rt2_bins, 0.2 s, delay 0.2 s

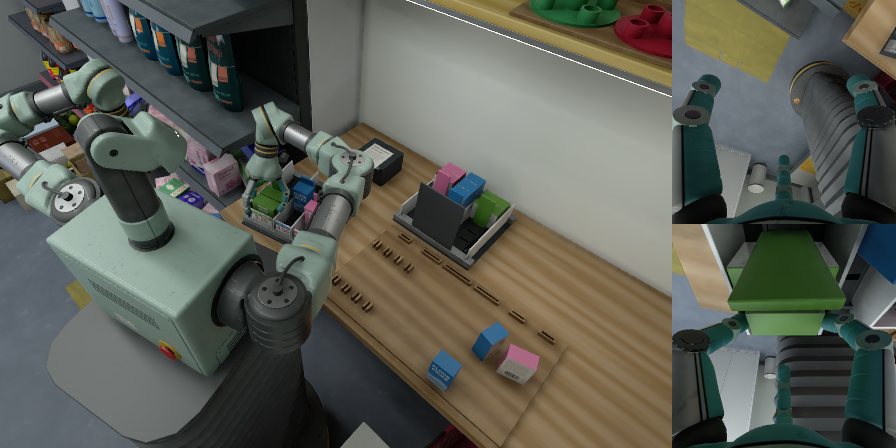R 398 123 92, -34 1 -94, -49 -86 17, 86, tips 0 -51 146, 45 27 147, -42 24 146. L 272 401 205, 0 0 -100, 68 -74 0, 142, tips 0 82 147, 71 -41 147, -71 -41 147. Base. Camera -200 -450 929, 57 32 -75, 50 -87 1

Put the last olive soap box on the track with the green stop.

0 128 128 128 128 128 128 51 128 134 129 130 129 127 128 128 128 128 128 128 128 128 128 0 128 128 128 128 128 128 128 128 128 128 128 128
